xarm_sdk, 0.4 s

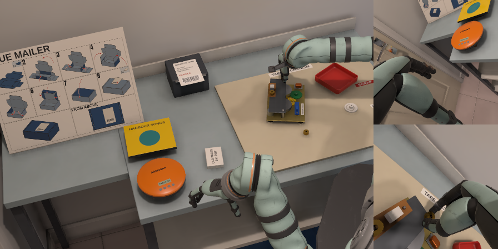R 410 -513 68, 0 -1 -100, 50 -87 0, 3, tips 14 28 104, 14 51 105, 6 36 59. L 392 102 193, 0 0 -100, -100 0 0, 81, tips 13 10 103, 18 -89 104, 3 -89 105. Base. Camera 83 775 1222, 33 -62 -71, -92 -40 -8
right.set_servo_cartesian([409.6, -513.1, 67.6, 179.7, 0.4, 29.8])
right.set_gripper_position(29)
right.move_thumb(14.0, 28.4, 104.0)
right.move_index(13.6, 51.2, 105.1)
right.move_middle(5.7, 36.3, 59.3)
left.set_servo_cartesian([391.6, 102.3, 193.4, 179.9, 0.1, -90.0])
left.set_gripper_position(850)
left.move_thumb(12.8, 10.3, 103.3)
left.move_index(17.8, -89.0, 104.3)
left.move_middle(3.4, -89.5, 105.3)
base.move(0.0, 0.0, 0.0)

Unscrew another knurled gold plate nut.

right.set_servo_cartesian([407.9, -512.1, 67.5, 180.2, 0.1, 79.7])
right.set_gripper_position(0)
right.move_thumb(13.2, 37.5, 100.9)
right.move_index(14.5, 40.0, 101.8)
right.move_middle(5.7, 36.3, 55.7)
left.set_servo_cartesian([391.4, 102.4, 193.6, 180.0, 0.0, -90.0])
